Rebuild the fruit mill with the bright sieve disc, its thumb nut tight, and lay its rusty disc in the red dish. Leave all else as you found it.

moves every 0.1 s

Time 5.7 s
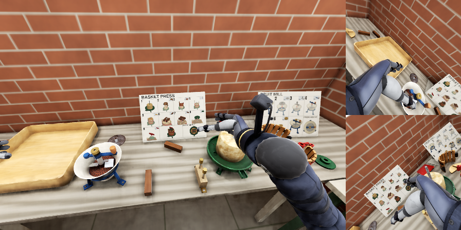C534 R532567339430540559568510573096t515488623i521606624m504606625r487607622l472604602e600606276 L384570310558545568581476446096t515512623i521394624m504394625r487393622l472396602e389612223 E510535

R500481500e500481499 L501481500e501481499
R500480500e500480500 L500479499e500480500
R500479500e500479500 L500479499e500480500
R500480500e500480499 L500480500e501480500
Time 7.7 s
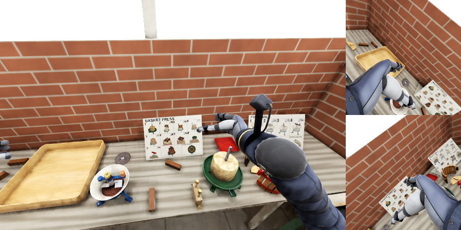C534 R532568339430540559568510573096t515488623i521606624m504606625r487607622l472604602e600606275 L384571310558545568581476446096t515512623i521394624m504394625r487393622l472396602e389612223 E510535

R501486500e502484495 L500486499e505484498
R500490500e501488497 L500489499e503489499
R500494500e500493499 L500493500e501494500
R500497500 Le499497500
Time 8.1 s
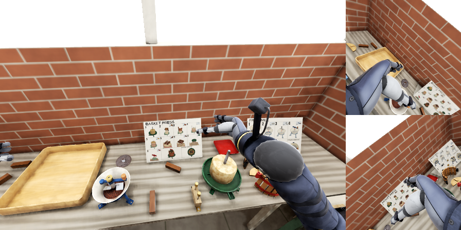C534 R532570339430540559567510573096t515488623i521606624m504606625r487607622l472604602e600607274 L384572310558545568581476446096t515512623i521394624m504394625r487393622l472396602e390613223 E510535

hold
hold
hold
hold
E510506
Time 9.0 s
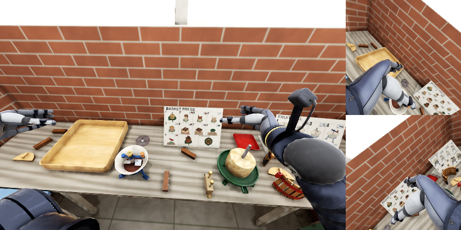C540 R551567333442540571579510560096t515488623i521606624m504606625r487607622l472604602e607605257 L400570331569545556570476433096t515512623i521394624m504394625r487393622l472396602e391611243 E520540

E604557
E580544
hold
hold
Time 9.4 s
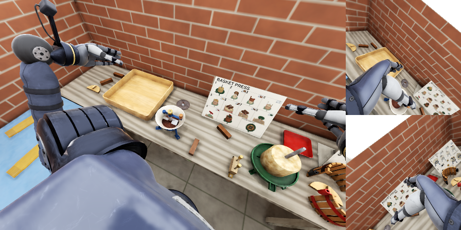C553 R588563307475540588597510523096t515488623i521606624m504606625r487607622l472604602e608601215 L449566366586545523537476410096t515512623i521394624m504394625r487393622l472396602e405607290 E544554

hold
hold
hold
hold
hold
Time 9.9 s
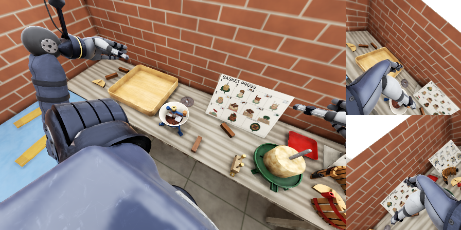C555 R591563303479540589598510518096t515488623i521606624m504606625r487607622l472604602e607601210 L455565369587545520533476409096t515512623i521394624m504394625r487393622l472396602e408606294 E547555

B501500503
B506500513
B514500530
L500501501 B522501546
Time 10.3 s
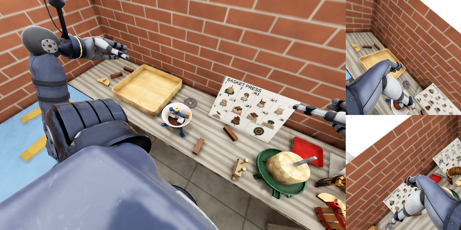C554 R591562303479539590598509518096t515488623i521606624m504606625r487607622l472604602e607601209 L455565369587545520533476408096t515512623i521394624m504394625r487393622l472396602e409606296 E547555

R501502505 B528501558
B531502564
B532502566
L498500500 B530502562
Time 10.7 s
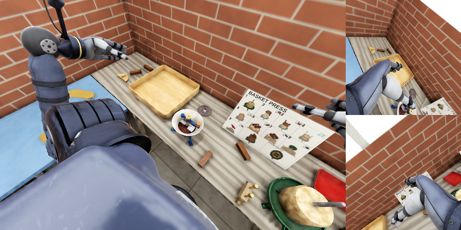C555 R591563303479540589598510518096t515488623i521606624m504606625r487607622l472604602e605601206 L455566368587545520533476409096t515512623i521394624m504394625r487393622l472396602e408606294 E547555

B526501553
B520501541
R500499498 L500499498 B513500526
R500499497
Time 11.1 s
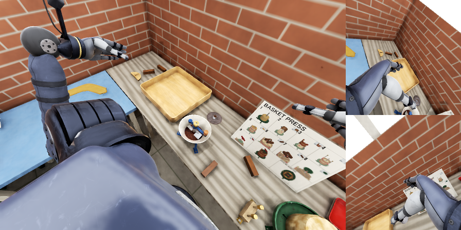C555 R591563303479540589598510518096t515488623i521606624m504606625r487607622l472604602e607601209 L455566368587545519533476409096t515512623i521394624m504394625r487393622l472396602e408606293 E547555

L501499498
hold
R500499498
L500500501
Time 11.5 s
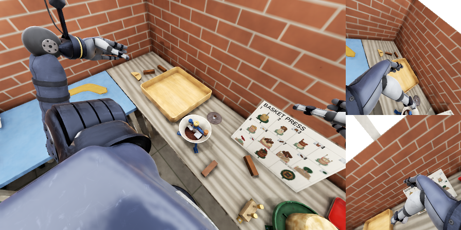C555 R591563303479540589598510518096t515488623i521606624m504606625r487607622l472604602e608601211 L455565369587545520533476409096t515512623i521394624m504394625r487393622l472396602e408606295 E547555

hold
hold
hold
hold
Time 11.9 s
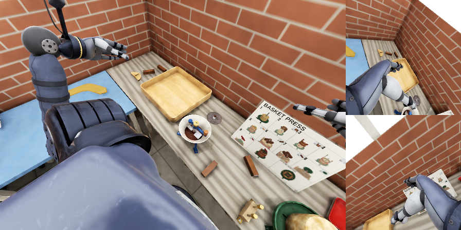C555 R591563303479540589598510518096t515488623i521606624m504606625r487607622l472604602e607601210 L455566369587545520533476409096t515512623i521394624m504394625r487393622l472396602e408606294 E547555

E488500
E461500
E429500
E406500
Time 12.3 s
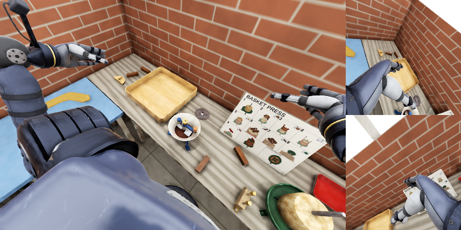C555 R577563319463540584593510536096t515488623i521606624m504606625r487607622l472604602e610601230 L431566358582545535549476416096t515512623i521394624m504394625r487393622l472396602e398606276 E536555

E403500
E422500
hold
hold
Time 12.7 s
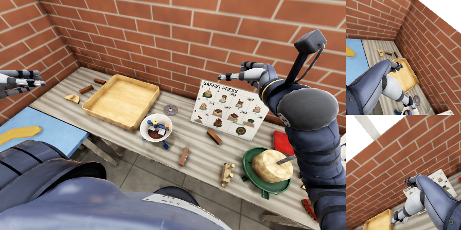C555 R547563338439540568577510563096t515488623i521606624m504606625r487607622l472604602e605601264 L396566330567545559573476436096t515512623i521394624m504394625r487393622l472396602e390606242 E518555

hold
hold
hold
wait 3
Ri498500500m500487500r500495501
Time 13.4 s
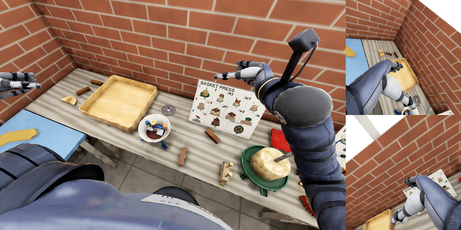C555 R545563339438540568576510564096t515488623i521606624m504606625r487607622l472604602e605601266 L394566328566545560574476437096t515512623i521394624m504394625r487393622l472396602e390606240 E517555

Ri496500500m500461491r500472499l501485506
Ri495500500m501444468r501440477l505454502
Rm502455454r502443452l507438477
Ri498500500m502479461r505469449l506455454
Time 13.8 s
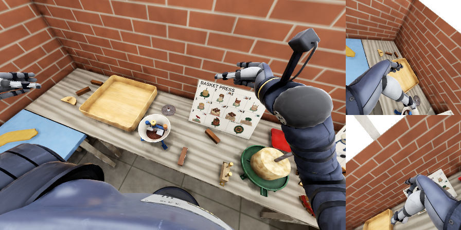C555 R545563339438540568576510564073t515488623i516604624m505548594r489546597l474555602e605601266 L394566328566545560574476437096t515512623i521394624m504394625r487393622l472396602e390606240 E517555

Rm501495481r502494470l504484459
Rr500500493
Rm500500498r500500498l501500497
Rm500500499r500500498l501500498
Li501500500r500505501
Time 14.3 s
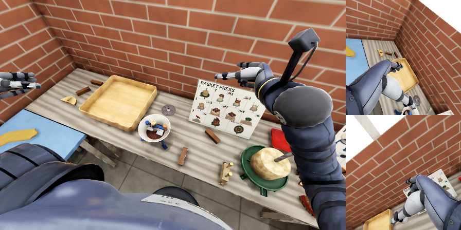C555 R545563339438540568576510564072t515488623i515606624m506543574r490540567l479538561e605601266 L394566328566545560574476437096t515512623i521394624m504394625r487393622l472396602e390606240 E517555

Lm501500500r500528499l501515506
Li502500500m502500500r501560478l505546502
Lr502557452l507562477
Lr505531448l505545454
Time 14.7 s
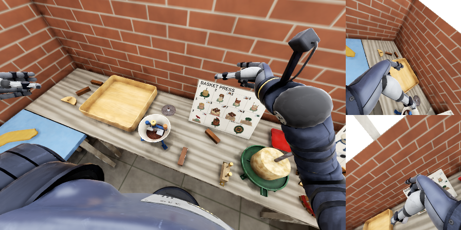C555 R545563339438540568576510564072t515488623i515606624m506543574r490540567l479539560e605601266 L394566328566545560574476437096t515512623i523395624m506394625r490459586l477455592e390606240 E517555

Lr502506469l504516459
Lr500500490l501501482
Lr500500498l500499495
R503503500499500499500t500506502i500494502 L503502501500503501500t500494501i500510501m500507500r500500499l500499497
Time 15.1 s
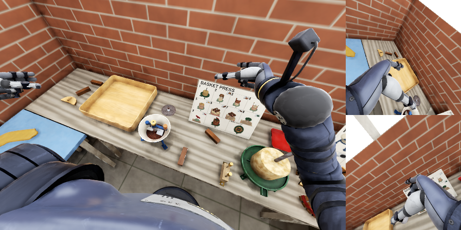C555 R545563339438540567576510564071t515488623i515605624m506543574r490540567l479539560e605601266 L395566328566545560573476436096t515512623i523395624m506394625r490460567l478461562e390606240 E517555

R511509499498499497500t500512502i500489502 L510507503499511504500t500488501i500515501m500512500
R521517498496498496500t500511501i500488501 L519513506498520508500t500488501i501513500m500512500
R532526497494496494500t500511500i500489500 L529519509498529512500t500487500i501511500m500512500
R538531496493496492500t500509499i500490499 L535524511497535514500t500488500i500512500m500512500
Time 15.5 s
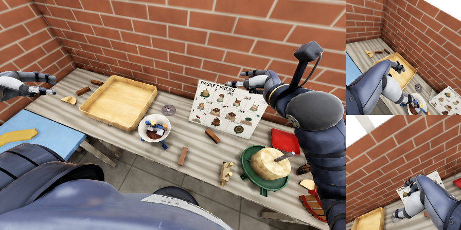C555 R556572338439549562574508567049t515503625i515590626m506543574r490540567l479539560e612601256 L405573331576556533550483415069t515496624i524414625m506410625r490460566l478461560e389605242 E517555

R540534494493496490500t500510500i500489500e530490454 L538526512498538515500t500487500i500512500m500512500
R538535491492496490500t500511500i500488500 L539526513499539515500t500488500i500505500m500512500
R536535487492495490500t500511500i500495500 L540526513501539515500t500496500i500504500m500505500
R534535484492495490500t500503500i500495500 L541527512503538515500t500497500m500504500
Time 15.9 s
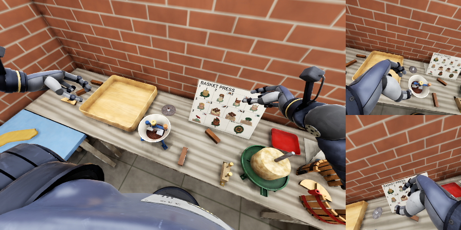C555 R571586334443563553571505570031t515514625i515578626m506543574r490540567l479539560e624596236 L420584334570571493504487401047t515484624i524422625m506422625r490460566l478461560e381598252 E517555

R532535480493496490500t500502500 L542527510506538514500
R531536477493496490500 L542526510509539513500t501487498i499507499m500507498r500500498l500500498
R529536474493496489500t501514498i501486498m500500498r500500498l500501498 L542526509510539513500t500499500i500501500m500501500r499500500l500501500
R524532474493496490500t500502500i500498500m500501500r500500499l500500499e512467465 L540525508511536511500i500499500
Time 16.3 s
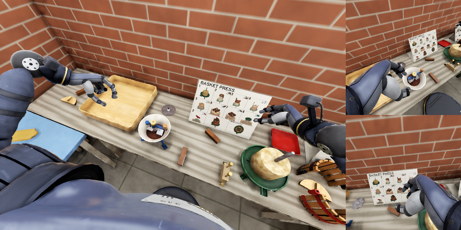C555 R586604322452578540566502575019t516522624i516569625m506543573r490540565l479539559e631586217 L439598338536587467443493418038t515479624i523427625m506426625r490460566l478461559e376587267 E517555

R517526477494496492500i499504500m500500501 L533521507510530507500t499505501r500500501
R513521480496497494500m500500501r500500501l500500501 L528518506509525505500l501500500e495468529
R511518482497498495500 L526517505509523504500
R509514485497499495500 L525517504510523503500e509498527
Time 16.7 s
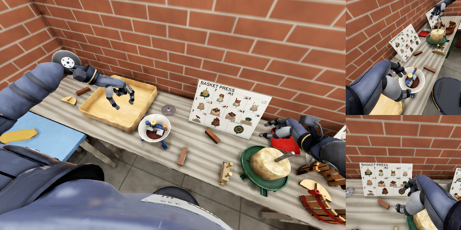C555 R592613313458584534563500577027t515518625i515576625m506544574r490540566l479539560e634573206 L450606340515594469416496446043t515482625i523425625m506425625r490460566l479461560e374574281 E517555

R507511489497499496500 L526517505510524502500e522529526
R506509492498499498500 L528517505510525501500e528537526
R504506495499499499500 L533521506512530500500
L537526506515535500500
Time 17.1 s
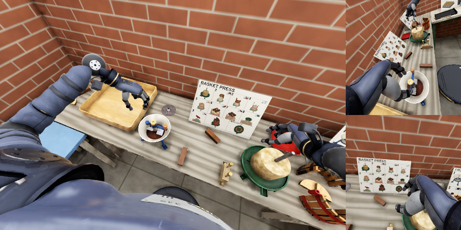C555 R594617310461587531562500578027t515518625i515576625m506544574r490540566l479539560e635567204 L463616343503598481401500486043t515482625i523425625m506425625r490460566l479461559e386587293 E517555

R501500500 L539529506516537499500
L536531505515536499500
L525534503510525499500
L512537501505512499500
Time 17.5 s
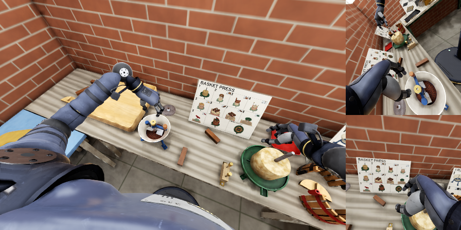C555 R594617310461586531562500578027t515518625i515576625m506544574r490540566l479539560e635567204 L476630346499600499405500530043t515482625i523425625m506425625r490460566l479461559e400597302 E517555

L503531499502504499500
L499520499
L499509500
hold
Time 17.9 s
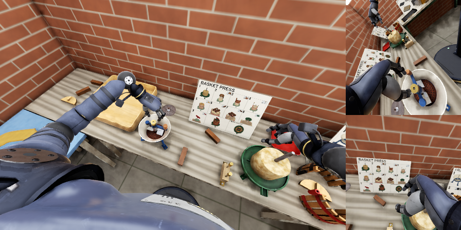C555 R594617310461587531562500578027t515518625i515576625m506544574r490540566l479539560e635567204 L477638346500600500405500532043t515482625i523425625m506425625r490460566l479461559e402601300 E517555

hold
hold
hold
hold
hold
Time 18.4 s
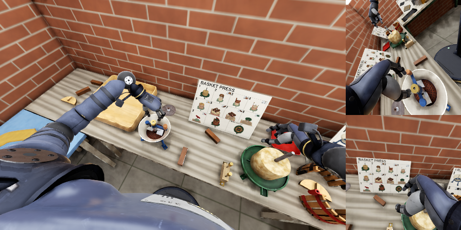C555 R594617310461586531562500578027t515518625i515576625m506544574r490540566l479539560e635567204 L476638346500600500405500532043t515482625i523425625m506425625r490460566l479461559e402600300 E517555

hold
L494517502500514500500t500498500i500502500m500501500
L488531504500529500500t501494499m500502499r500500499
L492525504500538500500t500498500i500501500m500501500r499500500
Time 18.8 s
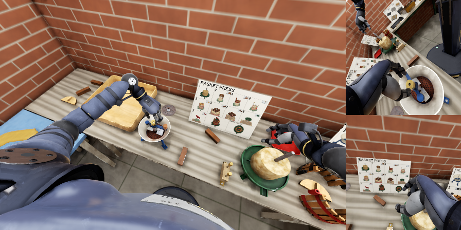C555 R594617310461586531562500578027t515518625i515576625m506544574r490540566l479539560e635567204 L473646347500600500418500557038t515479624i523426625m506426625r490460566l479461559e405601303 E517555

L498512503500543500500r499500500
L501505501500546500500r500500501e528489529
L502504500500546500500e522477532
L502504500500546500500e519468533
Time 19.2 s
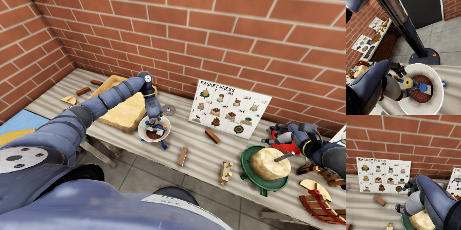C555 R594617310461586531562500578027t515518625i515576625m506544574r490540566l479539560e635567204 L473649347500600500473500596039t515480625i523426625m506426625r490460567l479461559e416596315 E517555

L500504500500546500500e519465531
L500505500500546500500e521465528
L500505499500546500500r500500499e521469523
L500505499500546500500e520476517
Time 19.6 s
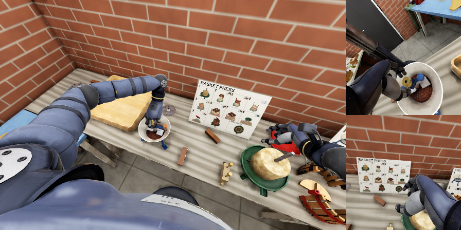C555 R594617310461587531562500578027t515518625i515576625m506544574r490540566l479539560e635568204 L474651347501600500542500591039t515480625i523426625m506426625r490460566l479461559e425582327 E517555

L501505499500544501500e519480513
L501504499500536501500e515484510
L500503499500526500500e509486507
L500502500500514500500
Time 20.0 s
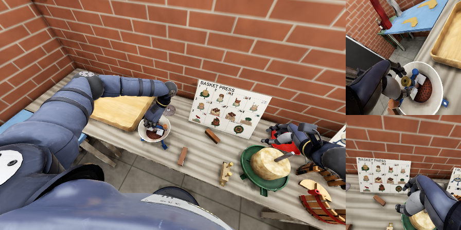C555 R594617310461586531562500578027t515518625i515576625m506544574r490540566l479539560e635568204 L474653347500600500580500561039t515480625i523426625m506426625r490460566l479461559e431574332 E517555

hold
hold
hold
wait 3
L500501499t500491500i500508500m500508500
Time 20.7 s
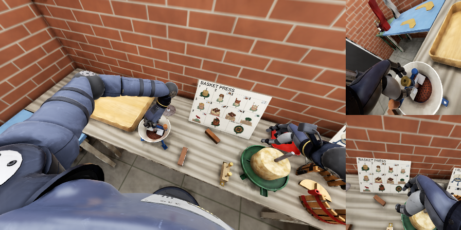C555 R594617310461586531562500578027t515518625i515576625m506544574r490540566l479539560e635568204 L474653347500600500580500560039t515480625i523426625m506426625r490460566l479461559e431574332 E517555

L500502500t500488500i500511500m500512500
Lt500492500i500508500m501508500
Lt501490497i499504499m500503498r500500499l500499499
Lt503474490i498511496m500510495r500500497l500500498
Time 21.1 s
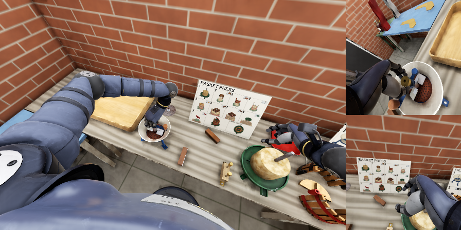C555 R594617310461586531562500578027t515518625i515576625m506544574r490540566l479539560e635568204 L474653347500600500580500560026t515473625i524432626m506433626r490460566l479461559e432574332 E517555

Lt505461481i497519493m499517491l501500497
L500500500r500500497l501500497
L500500500500498500500t506462482i498522492m499520491r500500497
L499500500500485500500r500500497l500500498
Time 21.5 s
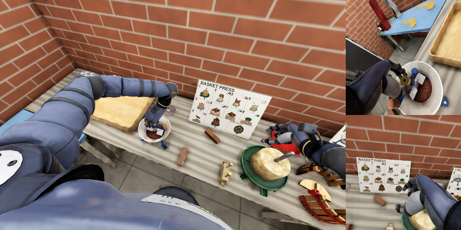C555 R594617310461586531562500578027t515518625i515576625m506544574r490540566l479539560e635568204 L474654347500600500578500563022t514470624i524432625m505434624r490460561l479461555e432574332 E517555

L499500500500469499500r500500497l500500498
L499500501500457499500e487504496
L498500500500450500500t508465484i496520493m500516493r500499497l500499498
L498500500500447500500t509464483
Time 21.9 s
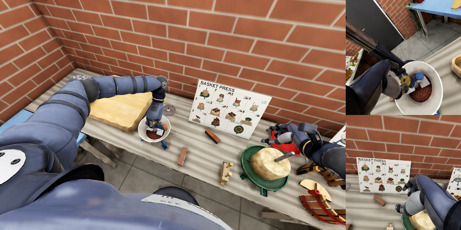C555 R594617310461586531562500578027t515518625i515576625m506544574r490540566l479539560e635567204 L474653347500600500522500598022t512470624i526433625m505435624r490460558l479460553e426576329 E517555

L498500499500447500500t509462481i495521492m500517492l500499498e467502487
L498500499500447500500r500499499
L498500498500447499500t509462481l500499499
L498500498500447499500
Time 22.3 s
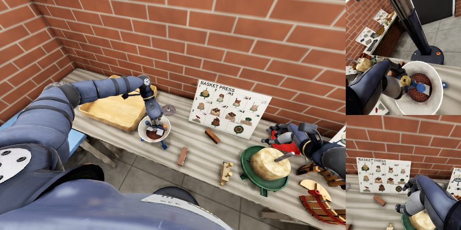C555 R594617310461587531562500578027t515518625i515576625m506544574r490540566l479539560e635567204 L474653348500600500445500584022t514470624i524433625m505435624r490459557l478459551e412577323 E517555

L498500497500447500500m500516493r499499499l500499499e457494475
L498500496500447500500
L499500496500448500500
L499500496500455499500
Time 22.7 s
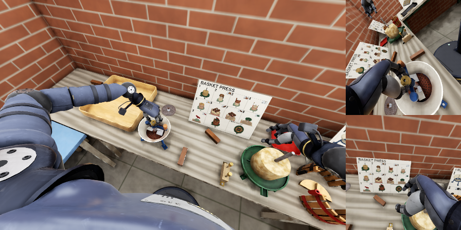C555 R594617310460586531562500578027t515518625i515576625m506544574r490540566l479539560e635567204 L473653348499600500402499521022t514470624i524432625m505435624r490458556l478458551e395574312 E517555

L499500496501462499500e479487484
L500500496501465500500
L501500496500468500500
L501500495500470500500e490504487
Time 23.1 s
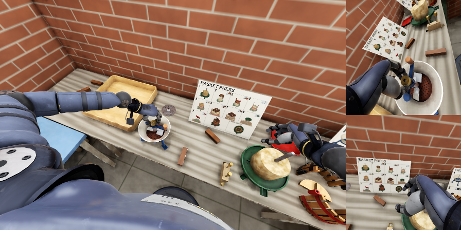C555 R594617310461587531562500578027t515518625i515576625m506544574r490540566l479539560e635568204 L473654347499600500405499470022t514470624i524432625m505435624r490458556l478458551e388570307 E517555

L502500495500471500500t508462482i496523492r500499500e492515484
L502500495500470500500e494522482
L503500495500466500500e498531480
L503500496500462500500e503538479
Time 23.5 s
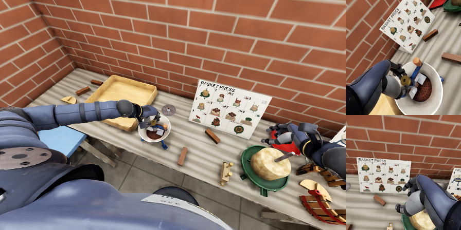C555 R594617310461587531562500578027t515518625i515576625m506544574r490540566l479539560e635567204 L473653347500600499430499428022t515470624i523432625m505435624r490457556l478458551e386579299 E517555

L503500496501457500500e511540484
L504500497501451500500
L504500497500448500500
L505500498500447501500
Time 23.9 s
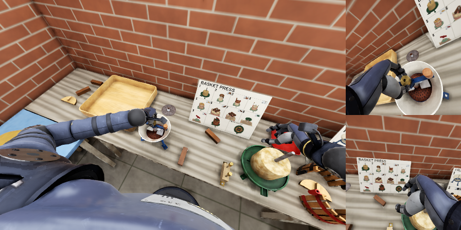C555 R594616310461587531562500578027t515518625i515576625m506544574r490540566l479539560e636567204 L473653347501600499497499400022t515470624i523432625m505435624r490457556l478458550e394596295 E517555

L505499499500453501500
L504499499501464501500
L504500499501479501500e523515503
L503500500500492500500
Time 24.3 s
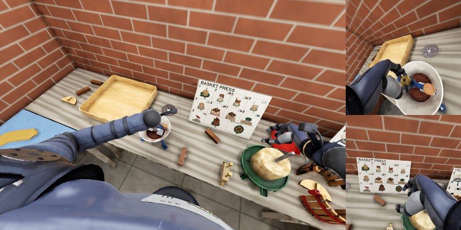C555 R594617310461587531562500578027t515518625i515576625m506544574r490540566l479539560e635567204 L473653346500600500541500409022t515470624i523432625m505435624r490457556l478458550e407609295 E517555

L503499500
L503499500500500500500
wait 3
Lt504472489i499517495m500511496
L503498500t501492498i500505499m500503499
Lt500501500i499499500m500499500
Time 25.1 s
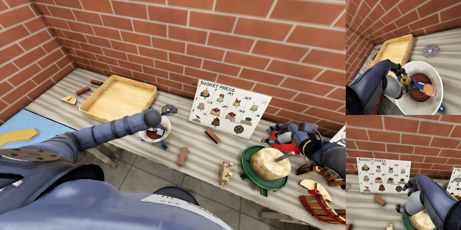C555 R594617310461587531562500578027t515518625i515576625m506544574r490540566l479539560e635567204 L473653346500600500542500409023t515471624i524431625m505435625r490457556l478458550e408609295 E517555

L503498500500503500500t500502500i499498500m500498500
L502498500500516500500t500503500i499497500m500497500
L502499500500532500500t500504500i500496500m501496500
L500500499500543500500t500508500i500495500m501494500r500502504l500501501
